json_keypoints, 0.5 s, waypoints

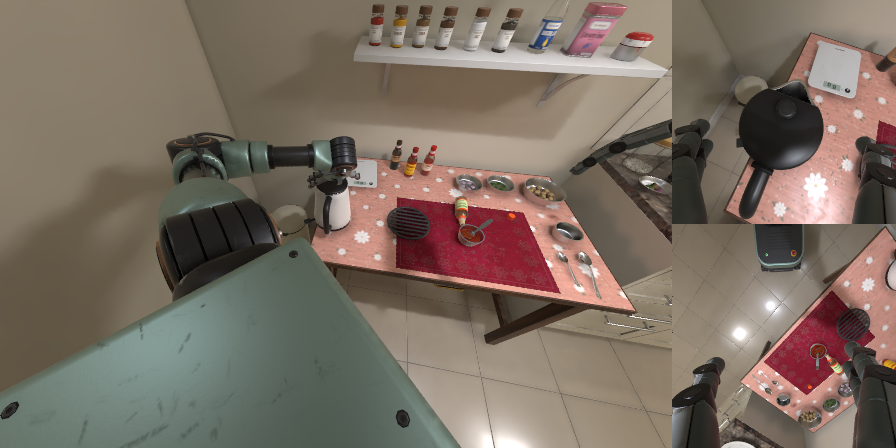R 623 13 519, 0 0 -100, 0 100 0, 126, tips 0 -75 146, 12 74 147, -12 74 147. L 442 576 233, 24 52 -82, 91 -42 0, 126, tips 0 85 139, 12 -85 141, -12 -84 141. Camera 98 65 750, 36 52 -78, 82 -57 0
{"right": {"points": [623.2, 12.9, 638.8, 623.0, -60.4, 519.0, 622.8, 85.7, 518.6], "thumb": [0.0, -74.9, 145.6], "index": [11.5, 73.6, 146.7], "middle": [-11.5, 73.6, 146.7]}, "left": {"points": [413.3, 513.3, 331.2, 508.5, 545.8, 233.1, 375.6, 606.5, 233.0], "thumb": [0.0, 85.3, 139.2], "index": [11.5, -84.6, 140.6], "middle": [-11.5, -84.0, 140.7]}}

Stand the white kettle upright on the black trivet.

{"right": {"points": [623.1, 12.5, 638.7, 622.9, -60.7, 518.8, 622.7, 85.4, 518.6]}, "left": {"points": [419.2, 530.5, 290.3, 513.9, 563.6, 192.0, 380.5, 623.2, 192.1], "thumb": [0.0, 74.7, 145.5], "index": [11.5, -72.0, 147.1], "middle": [-11.5, -71.6, 147.0]}}
